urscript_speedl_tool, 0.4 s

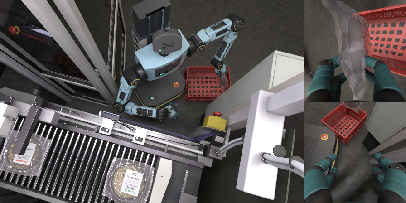R 187 1539 305, 52 81 26, 59 -12 -80, 85, tips 18 -50 131, 19 51 131, -19 51 131, -19 -51 131. L 602 1642 650, 49 87 0, -87 49 0, 3, tips 17 5 127, 19 -15 130, -19 -4 130, -19 14 128. Camera 2010, 1 97 24, 100 -1 0

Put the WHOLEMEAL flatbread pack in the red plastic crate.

speedl(in_tool([0.000, 0.000, 0.000, 0.00, 0.00, 0.00]), a=5) # right
rq_move(61) # right
set_thumb([0.000, 0.000, 0.000]) # right
set_index([0.000, 0.000, 0.000]) # right
set_middle([0.000, 0.000, 0.000]) # right
set_ring([0.000, 0.000, 0.000]) # right
speedl(in_tool([0.000, 0.035, 0.088, 0.05, 0.01, 0.01]), a=5) # left
rq_move(255) # left
set_thumb([0.000, 0.000, 0.000]) # left
set_index([0.000, 0.000, 0.000]) # left
set_middle([0.000, 0.000, 0.000]) # left
set_ring([0.000, 0.000, 0.000]) # left
